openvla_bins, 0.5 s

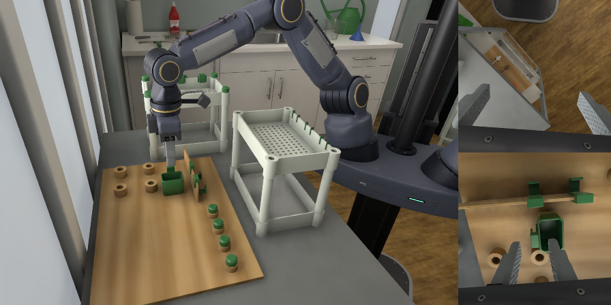R -147 10 756, -4 85 52, 29 51 -81, 34. L 456 -39 512, -4 85 52, 88 28 -39, 110. Base. Camera 506, 4 -85 -52

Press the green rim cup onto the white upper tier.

127 145 138 128 128 128 0 128 128 128 128 128 128 255 128 128 128
